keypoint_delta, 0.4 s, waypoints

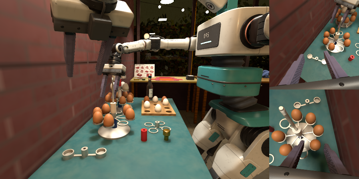R -138 180 694, -17 91 -37, -91 0 41, 59. L -123 23 351, -37 71 60, 85 0 53, 59. Base. Camera 339, 0 21 98, 100 1 0

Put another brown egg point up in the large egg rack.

R554451545533506530522506490 L500500500 B500500500
